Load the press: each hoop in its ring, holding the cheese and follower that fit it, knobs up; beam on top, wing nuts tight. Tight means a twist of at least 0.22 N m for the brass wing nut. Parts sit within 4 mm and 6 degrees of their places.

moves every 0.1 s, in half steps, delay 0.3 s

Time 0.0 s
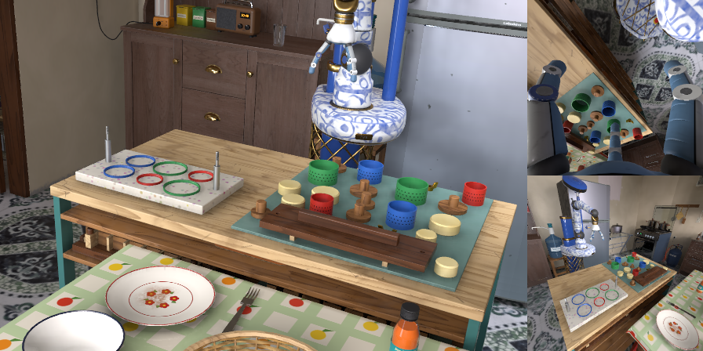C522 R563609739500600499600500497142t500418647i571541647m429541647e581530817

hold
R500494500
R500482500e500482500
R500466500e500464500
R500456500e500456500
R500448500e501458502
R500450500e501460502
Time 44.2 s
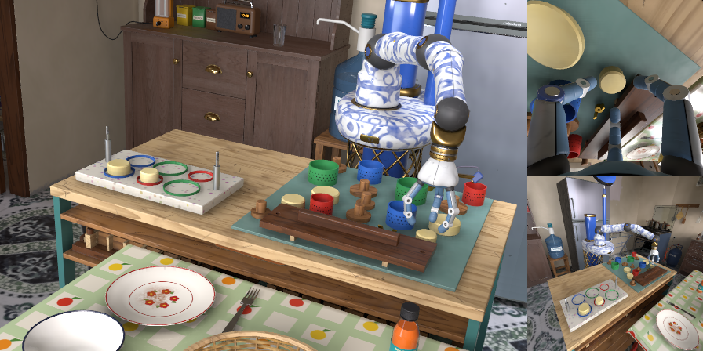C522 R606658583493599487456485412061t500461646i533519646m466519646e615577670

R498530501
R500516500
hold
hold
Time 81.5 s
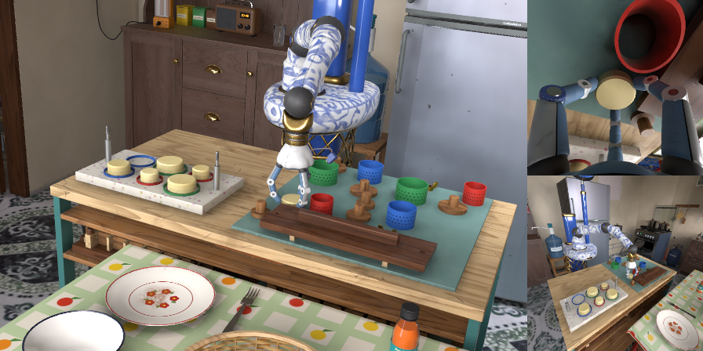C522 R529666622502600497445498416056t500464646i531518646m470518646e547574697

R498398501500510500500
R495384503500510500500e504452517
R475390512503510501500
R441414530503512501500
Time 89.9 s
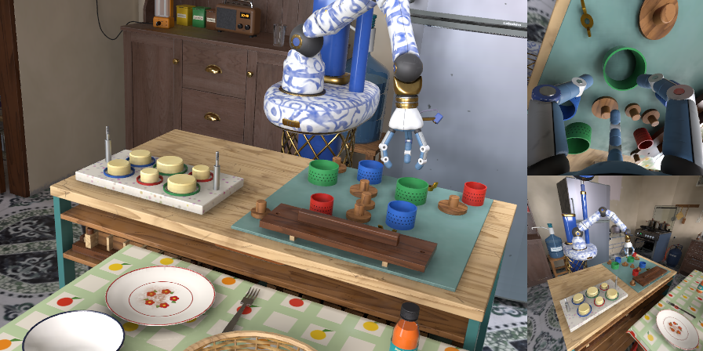C522 R607649653509598484467488406071t500456646i538522646m462522647e585543730

R615504485497486499500
R599508486496490501500
R581512489494492499500
R557514491496494498500
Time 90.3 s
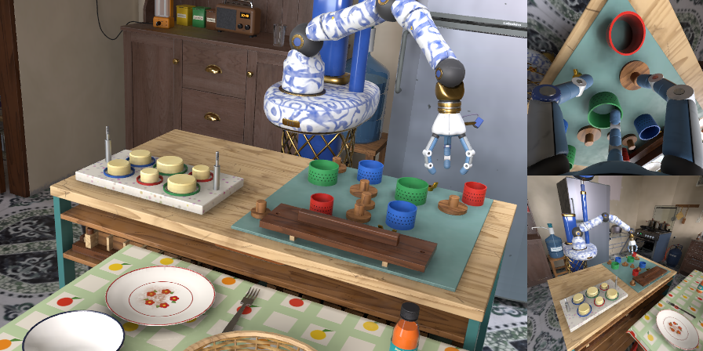C522 R635650650510598483478486404071t500456646i538522646m462522647e595556729

R532516493499496498500
R516512494
hold
R502502499
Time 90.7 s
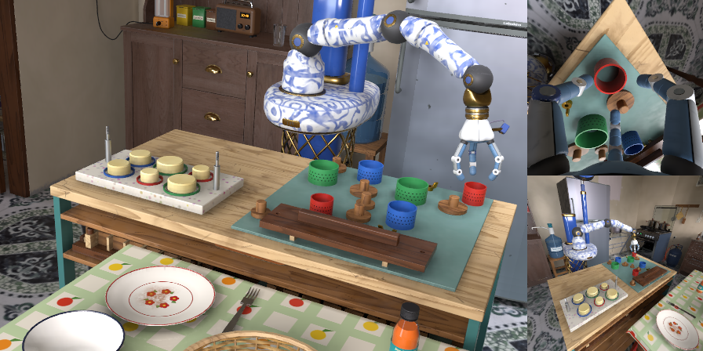C522 R651653649510598481483483403071t500456646i538522646m462522647e600571726

hold
hold
hold
hold
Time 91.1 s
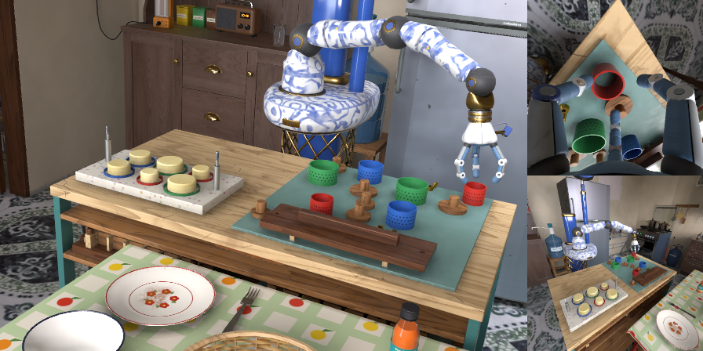C522 R653654648511598481484483403071t500456646i538522646m462522647e600574725

hold
R497516507
R493532512499500498500
R496536508
R498532504
R498520501
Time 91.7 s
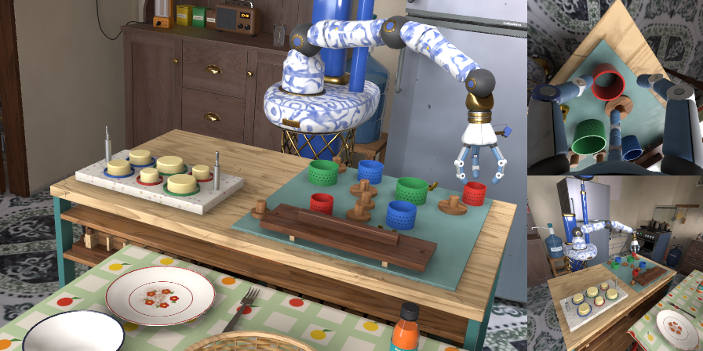C522 R653656649511598481484483403071t500456646i538522646m462522647e600574725

R500506500
hold
hold
Rt500502500i498499500m502499500
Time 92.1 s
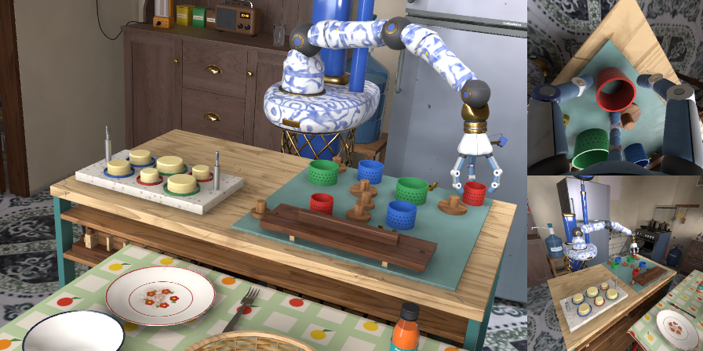C522 R652662650512597481484483403071t500456646i538522646m462522647e601575726

Rt500505500i496498500m504497500
hold
Rt500504500i496498500m504497500
Rt500504500i496498500m504498500
Rt500504500i496498500m504498500
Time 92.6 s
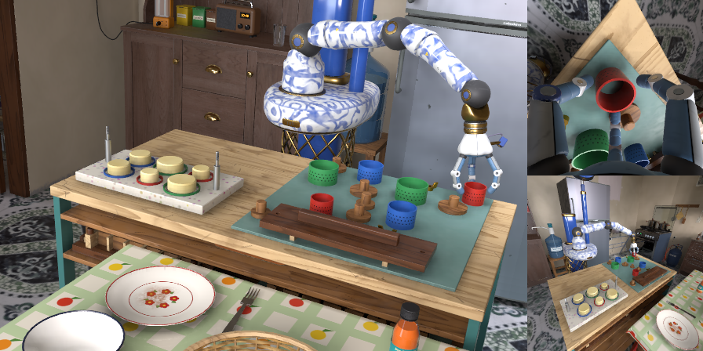C522 R652662650512597481484483403069t500458646i537521646m464521647e601575725

Rt500504500i496498500m505498500
Rt500504500i496498500m504498500
Rt500499500i500499500m501500500
Rt500506499i492495498m508495498
